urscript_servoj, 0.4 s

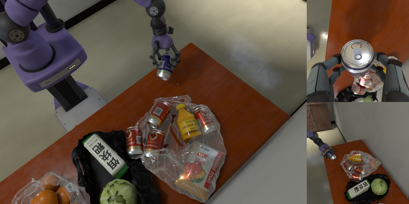R joints -85 57 -41 93 21 36 22, 432 423 829, 35 -13 -93, 88 39 28, 53, tips 18 -35 146, 18 35 146, -18 36 146, -18 -36 146. Torso joints 532. Camera 922 28 1629, -42 25 -87, 64 76 -9
servoj([-1.4822, 0.9915, -0.7204, 1.6234, 0.3696, 0.6251, 0.3777])
rq_move(147)
set_thumb([0.018, -0.035, 0.146])
set_index([0.018, 0.035, 0.146])
set_middle([-0.018, 0.036, 0.146])
set_ring([-0.018, -0.036, 0.146])
set_torso([0.532])

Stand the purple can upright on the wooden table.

servoj([-1.4175, 0.8836, -0.6253, 1.8012, 0.5236, 0.3444, 0.4049])
rq_move(177)
set_thumb([0.019, -0.007, 0.136])
set_index([0.018, -0.010, 0.127])
set_middle([-0.018, -0.010, 0.127])
set_ring([-0.018, 0.010, 0.128])
